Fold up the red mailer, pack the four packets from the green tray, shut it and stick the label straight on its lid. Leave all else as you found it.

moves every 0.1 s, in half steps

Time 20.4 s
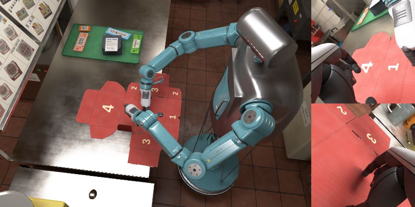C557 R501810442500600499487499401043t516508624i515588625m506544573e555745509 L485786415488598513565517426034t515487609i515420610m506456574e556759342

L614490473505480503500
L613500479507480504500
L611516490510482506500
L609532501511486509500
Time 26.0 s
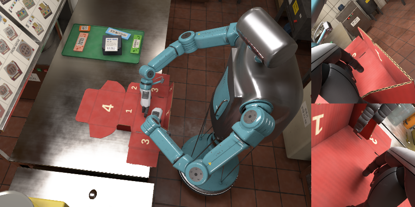C557 R501810442500600500487500401044t515507624i515589625m506544573e555745509 L516797419503599514480514403049t516497624i515410626m506456574e554754336

L538514562490492501500t498497500
L543520549494476501500
R504514505 L538516534497474501500t500497501
R503504507 L511484516
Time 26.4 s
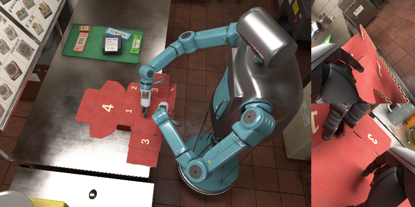C557 R501810443500600500487500401045t515507624i514590625m506544573e555744509 L524800428500600510494510401047t514495624i515410626m506456574e556758339

R503490507 L480448506498500499500
R500476504500502500500 L464426501496508500500t501499500
R498468503i500499500m500500501 L467428500496510500500t501501500
R499480502 L479454499497506501500t501502500
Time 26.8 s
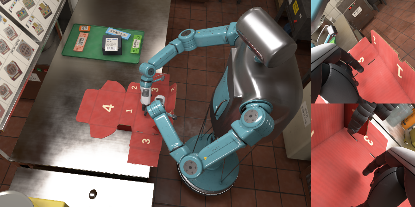C557 R501805444500600500486500401048t516504624i515591625m506544574e555743512 L517785428501600507490507401046t515494624i515410626m506456574e549753342

Lt501503500
hold
R500498500
hold
